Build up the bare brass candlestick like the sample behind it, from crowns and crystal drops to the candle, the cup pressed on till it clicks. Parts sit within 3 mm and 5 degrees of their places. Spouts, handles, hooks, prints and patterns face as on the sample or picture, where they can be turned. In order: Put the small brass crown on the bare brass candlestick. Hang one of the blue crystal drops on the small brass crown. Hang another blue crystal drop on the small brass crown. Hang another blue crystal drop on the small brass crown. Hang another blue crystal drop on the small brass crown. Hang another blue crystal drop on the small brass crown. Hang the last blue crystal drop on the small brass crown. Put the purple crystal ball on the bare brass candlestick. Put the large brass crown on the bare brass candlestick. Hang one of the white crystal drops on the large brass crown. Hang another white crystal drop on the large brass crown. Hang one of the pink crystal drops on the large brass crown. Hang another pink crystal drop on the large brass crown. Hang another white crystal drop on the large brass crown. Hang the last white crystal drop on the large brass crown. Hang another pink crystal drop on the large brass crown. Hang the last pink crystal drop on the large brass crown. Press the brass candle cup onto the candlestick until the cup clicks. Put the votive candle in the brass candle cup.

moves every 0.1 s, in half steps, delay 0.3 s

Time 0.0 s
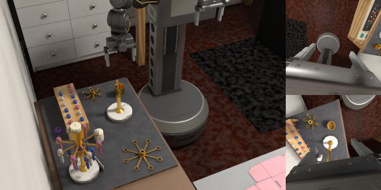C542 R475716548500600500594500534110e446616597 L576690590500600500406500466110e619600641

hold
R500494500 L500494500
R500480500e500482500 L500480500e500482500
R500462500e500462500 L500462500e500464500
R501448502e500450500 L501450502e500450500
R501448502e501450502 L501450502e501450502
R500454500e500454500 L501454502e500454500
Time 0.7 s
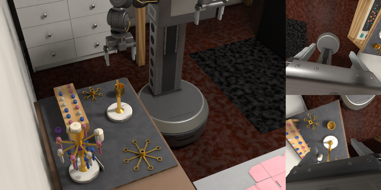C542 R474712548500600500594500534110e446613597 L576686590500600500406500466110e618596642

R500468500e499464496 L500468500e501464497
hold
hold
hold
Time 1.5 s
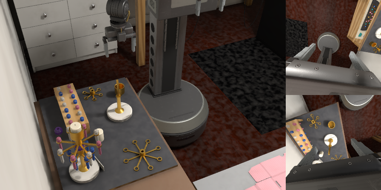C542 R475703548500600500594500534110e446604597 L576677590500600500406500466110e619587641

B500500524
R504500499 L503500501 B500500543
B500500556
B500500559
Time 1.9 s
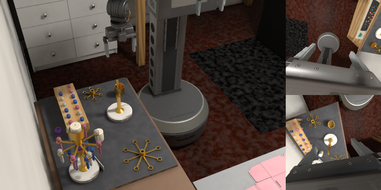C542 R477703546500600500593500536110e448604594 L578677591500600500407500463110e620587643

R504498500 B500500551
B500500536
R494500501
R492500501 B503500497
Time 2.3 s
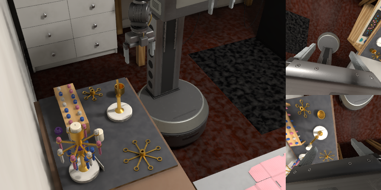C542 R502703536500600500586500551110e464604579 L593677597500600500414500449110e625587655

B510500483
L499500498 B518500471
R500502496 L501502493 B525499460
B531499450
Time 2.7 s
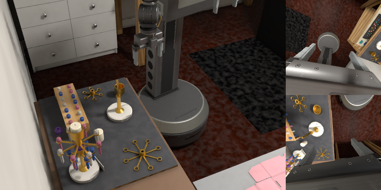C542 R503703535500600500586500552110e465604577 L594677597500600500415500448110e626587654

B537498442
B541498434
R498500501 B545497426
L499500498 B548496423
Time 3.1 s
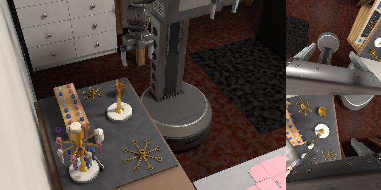C542 R489703532500600500592500540110e457604579 L588677580500600500408500460110e627587633

B550496421
B552496420
B551496421
R499500501 B550496421
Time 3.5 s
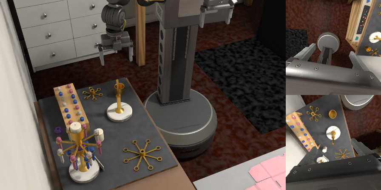C542 R465703532500600500598500518110e445604585 L572677557500600500402500482110e623587600

B547496425
B544497430
B540497437
B535498446
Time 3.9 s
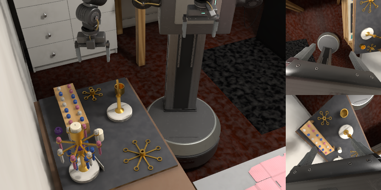C542 R442703536500600500600500495110e434604593 L552677536500600500400500505110e611587567

R502498501 B529498455
B522499466
R504498502 B515499476
R504498502 B508499487
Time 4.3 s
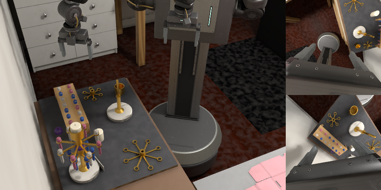C542 R425704543500600500598500479110e427604600 L534677524500600500402500521110e597587545

R504498500 L506498502
hold
hold
hold
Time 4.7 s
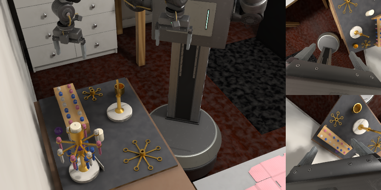C542 R421704544500600500597500475110e426604601 L529677522500600500403500525110e593587539

hold
hold
hold
hold
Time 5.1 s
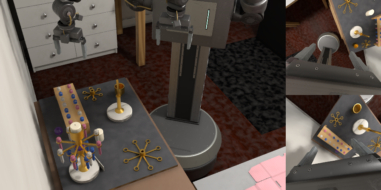C542 R422703545500600500597500474110e426604602 L529677522500600500403500525110e593587539

hold
R499500502
R494500504
R490498509498500499500
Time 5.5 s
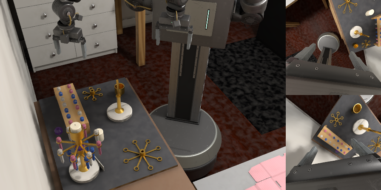C542 R422703545500600500597500474110e426604602 L529677522500600500403500525110e593587539

R485496516496502499500
R481496521494502498500
R475498527494500498500
R472500530493500497500
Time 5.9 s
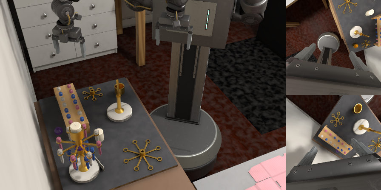C542 R420703546500600499597499474110e425604605 L529677522500600500403500525110e593587539

R472504534491500496500
R473508537491500496500
R474512541491498495500
R477518543490496492500
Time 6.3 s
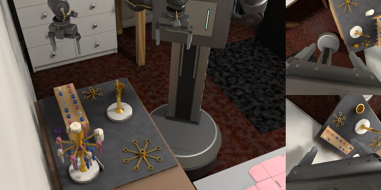C542 R415703552503600494596496474110e422607614 L529677522500600500403500525110e593587539

R483526540488496491500
R488532538486494491500e476556568
R495540535487490489500e473566565
R503546527487486489500e472576558
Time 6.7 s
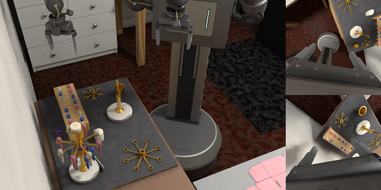C542 R410706560508599487597489476110e418615627 L529677522500600500403500525110e593587539

R513552518485484488500e473582550
R522556508486480486500e472588541
R532558499486476486500e472590530
R542560490483470487500e474594513
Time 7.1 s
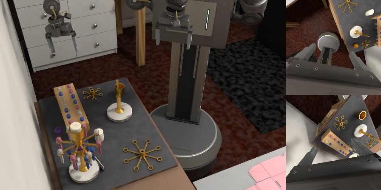C542 R410715566517596478597480486110e412629640 L529677522500600500403500525110e593587539

R553560479483466487500e473596505
R560556467483462489500e473596488
R565550458482460491500e475592471
R572544452481456493500e474586460
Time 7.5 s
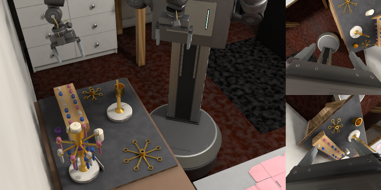C542 R418727564531591472595470508110e407647643 L529677522500600500403500525110e593587539

R576536447480452497500e480574445
R578528446481448499500
R576520445480446501500
R572512446481446506500e486544418
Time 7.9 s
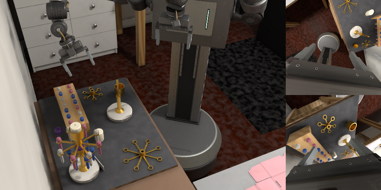C542 R431736555543586472587469539110e402664636 L529677522500600500403500525110e593587539

R569510449481444510500e490524413
R562504455482442514500e494504408
R551502462483440517500e497492407
R540498468484440520500e500480410
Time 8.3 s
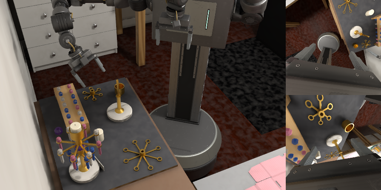C542 R446740545550584479567478571110e400673620 L529677522500600500403500525110e593586539

R530496473485442522500e504474416
R519492477486444525500e510464423
R508490479488448525500e512456430
R498488482490450526500e513448437
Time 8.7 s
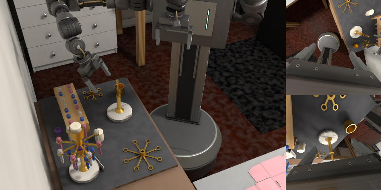C542 R454740538545588489534494594110e400670603 L529677522500600500403500525110e593587540

R491484484492454527500e518444441
R483482487494458528500e517448451
R478480490496462528500e519446456
R476480491496464526500e518446464
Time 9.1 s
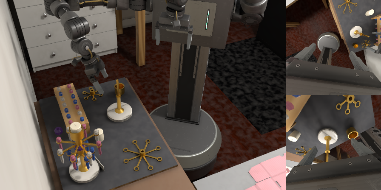C542 R454737534532595496500504600110e403661590 L529677522500600500403500525110e593587540

R475480493498470523500e520448471
R475478493499474521500e517452477
R474478495499476519500e518456481
R476480495500480517500e514464486
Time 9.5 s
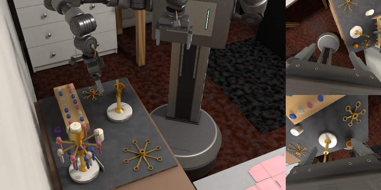C542 R450734533515599499475505597110e406650582 L529677522500600500403500525110e593587540

R480484497499486515500e512470490
R486486497500490511500e510476491
R489492500501492509500e507484494
R494494500e503494497
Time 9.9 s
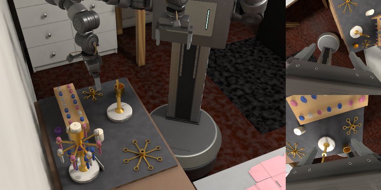C542 R445730532504600500461502592110e409643579 L529677522500600500403500525110e593587539

Re503494499
hold
hold
R498502512500500500460 L510492497500494500500
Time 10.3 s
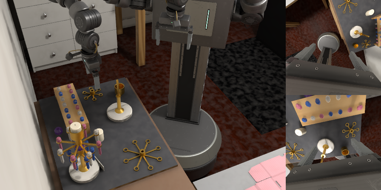C542 R444728531500600500458500591110e410641578 L529677522500600500403500525110e593587539

R493510525500498500460 L522488491500488500500
R486540548500498500460 L550500480500480500500
R480570565500498500460 L578522470500474500500
R478592575500498500467 L598538462500470500500
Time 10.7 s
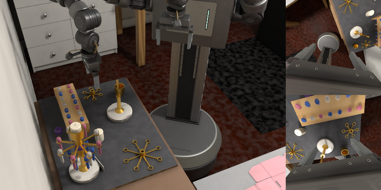C542 R443729533500600500458500591093e409641580 L531676521500600500402500522110e595586539

R479594573500496500500 L603542460500468500500e580512451
R478594575500496500500 L606544457500468500500e586522447
R478588571 L605542459500468500500e586526449
R485574552500498500500e485556546 L604542458500468500500e588534448
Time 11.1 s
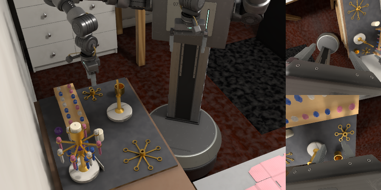C542 R439745547500600500456500590046e404653590 L548681515500600500400500503110e609587532

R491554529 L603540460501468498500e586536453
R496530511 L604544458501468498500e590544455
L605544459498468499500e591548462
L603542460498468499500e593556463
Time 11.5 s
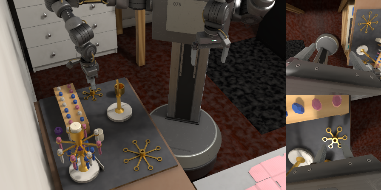C542 R435760558500600501455500589046e401663598 L568690507499600500402500481110e626593522

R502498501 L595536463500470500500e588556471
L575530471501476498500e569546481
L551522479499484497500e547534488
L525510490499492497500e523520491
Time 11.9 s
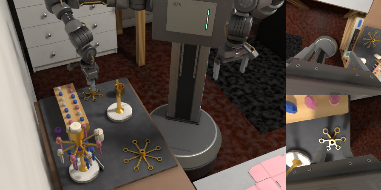C542 R435761558500600500455500589046e400664598 L588698499499600500408500460110e645604515

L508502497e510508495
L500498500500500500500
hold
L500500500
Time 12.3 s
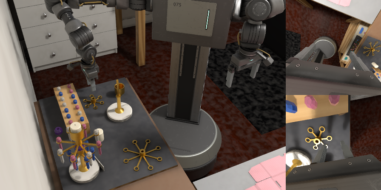C542 R435761558500600500455500589046e400664598 L595701496500600500411500453110e652609513

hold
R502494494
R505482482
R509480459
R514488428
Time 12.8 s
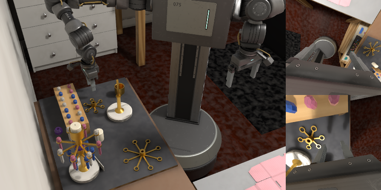C542 R435761558500600500455500589046e401664598 L595701496500600500411500454110e652609513

R516504425
R513518443
R507520471498500499500
R502512490
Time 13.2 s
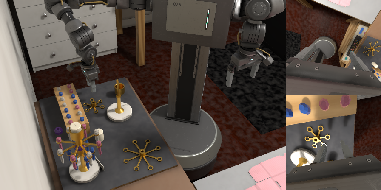C542 R437758548500600500455500589046e403662587 L595701496500600500411500454110e652609513

hold
hold
hold
hold
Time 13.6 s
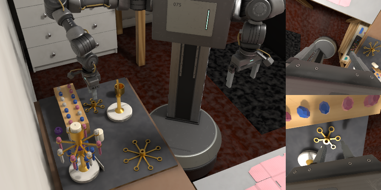C542 R438761542500600500455500589046e404663583 L595701496500600500411500454110e652609513

hold
hold
R502488488
R505480474
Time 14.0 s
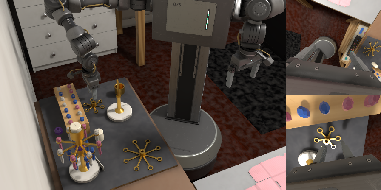C542 R438761542500600500455500589046e404663583 L595701496500600500411500454110e652609513

R506492466
R505512470e512498468
R503516482
hold
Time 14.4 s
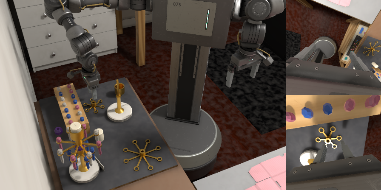C542 R439759540500600500454500589046e405661580 L595701496500600500411500454110e652609513

hold
hold
hold
hold
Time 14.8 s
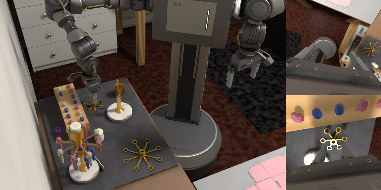C542 R439761536500600500454500589046e406662577 L595701496500600500411500454110e652609513

R500516500
R500530500e503526493
R501540503e499536497
R500536500e501536496
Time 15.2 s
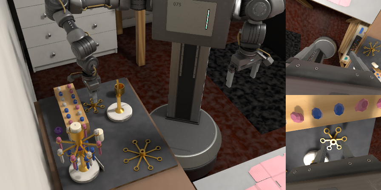C542 R439762536500600500455500589046e406662577 L595701496500600500411500454110e652609513

R500526500
R500516500
hold
hold
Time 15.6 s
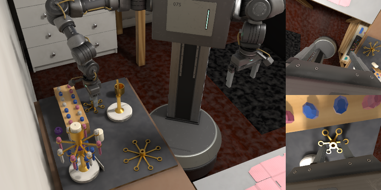C542 R440769536500600500455500589046e406668577 L595701496500600500411500454110e652609513

hold
R500500500500500500468
hold
hold
hold
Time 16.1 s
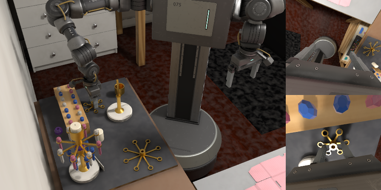C542 R440770536500600500455500589046e406669577 L595701496500600500411500454110e652609513

hold
hold
R500490500
R500470500
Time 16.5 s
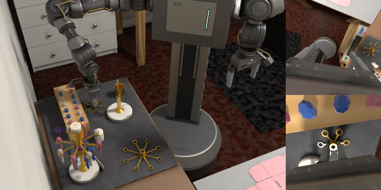C542 R440770536500600500455500589023e406669577 L595701496500600500411500454110e652609513

R500442500
R500416500500498500500
R502398501
R500388500502498501500e500438517
R502388501502498501500e506428513
